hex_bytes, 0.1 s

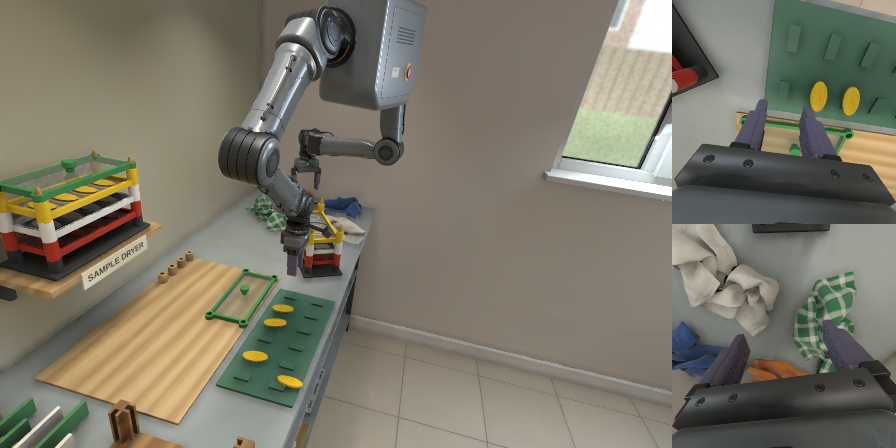R -72 564 1535, 0 100 0, -90 0 -45, 94. L -58 623 988, 0 100 0, -24 0 -97, 42. Base. Camera 1546, 5 43 90, 99 -11 0

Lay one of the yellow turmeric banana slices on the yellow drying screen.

8008008008008008000007EA8C78C67FE8117608C5800800800
